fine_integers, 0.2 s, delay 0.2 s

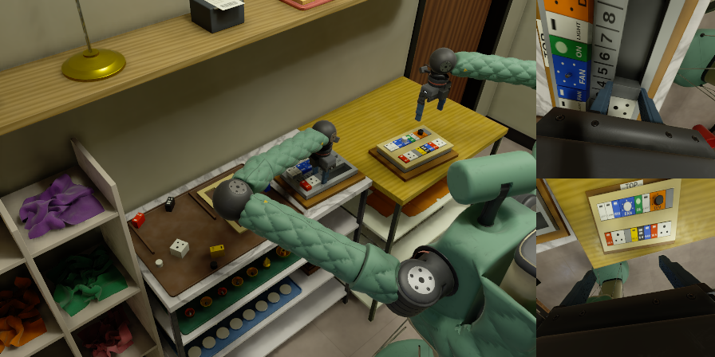R 539 -348 1105, 0 0 -100, 0 -100 0, 110. L 671 51 897, 0 0 -100, -100 0 0, 44. Base. Camera -345 1020 2130, 61 -43 -67, -58 -81 0
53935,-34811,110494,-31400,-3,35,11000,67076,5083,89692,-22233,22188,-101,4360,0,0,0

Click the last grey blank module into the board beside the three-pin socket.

53954,-34815,110462,-31395,-3,40,11000,67083,5080,89775,-22233,22188,-72,5631,0,1,3
